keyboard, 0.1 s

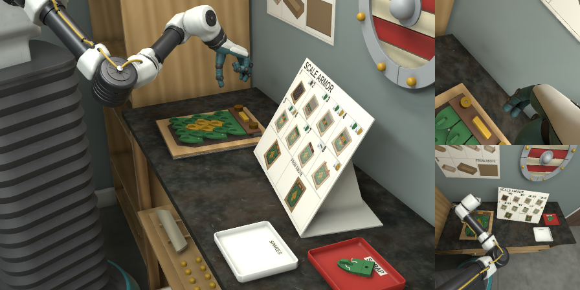R 19 579 1604, 1 100 -1, 83 0 56, 63, tips 14 8 125, 24 86 125, 6 86 126, -10 40 66, -21 39 60. Base. Camera 748, -2 44 90, 100 4 0

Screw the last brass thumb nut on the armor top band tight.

> r2 s2 q2 x1
